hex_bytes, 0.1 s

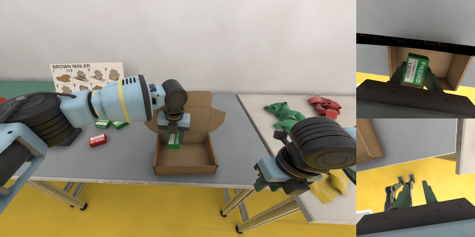R 254 387 136, 0 100 0, 100 0 0, 35. L -14 402 326, 0 100 0, 99 0 -10, 48. Base. Head 0 42. Camera 518, 0 67 74, 100 0 0

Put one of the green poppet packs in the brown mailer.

800800800800800800AF77BC85481E7FE8017ADACE800800800800800
